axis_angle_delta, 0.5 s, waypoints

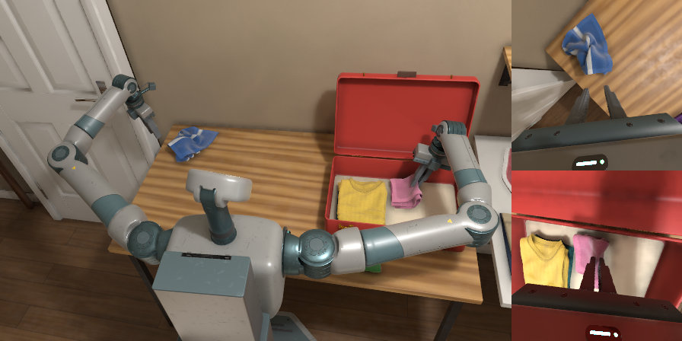R 530 -568 833, 1 27 -96, -7 -96 -27, 8. L 658 444 943, 13 -11 -99, -63 -77 0, 36. Base. Camera -574 -287 2050, 67 18 -72, 15 -98 -11

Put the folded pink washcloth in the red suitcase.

right position: -0.1 -1.8 -3.1; rotation: 0.40 -0.88 -0.25 0.1; gripper: 0.5
left position: 0.0 0.0 0.0; rotation: -0.99 0.13 -0.08 0.1
base: 0.0 0.0 0.0
